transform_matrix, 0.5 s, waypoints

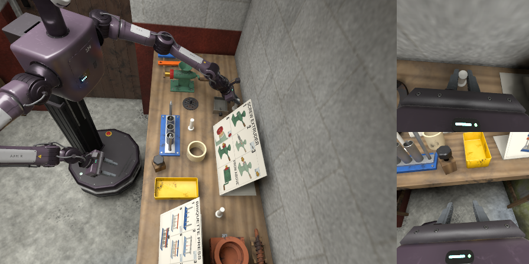R 350 -268 76, 66 27 -71, 37 -93 0, 47. L 798 403 82, 66 26 -71, 37 -93 0, 19. Base. Camera 764 -614 1162, -9 55 -83, 94 33 12
right matrix: 0.655 0.375 0.657 0.350 0.263 -0.927 0.267 -0.268 0.709 -0.002 -0.705 0.076; gripper: 0.047
left matrix: 0.657 0.367 0.659 0.798 0.259 -0.930 0.259 0.403 0.708 0.000 -0.706 0.082; gripper: 0.019
base: 0.000 0.000 0.000

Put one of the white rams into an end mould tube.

right matrix: 0.655 0.375 0.656 0.350 0.263 -0.927 0.266 -0.268 0.708 -0.002 -0.706 0.076
left matrix: 0.699 0.085 0.710 0.731 0.060 -0.996 0.061 0.308 0.712 0.000 -0.702 0.189; gripper: 0.000
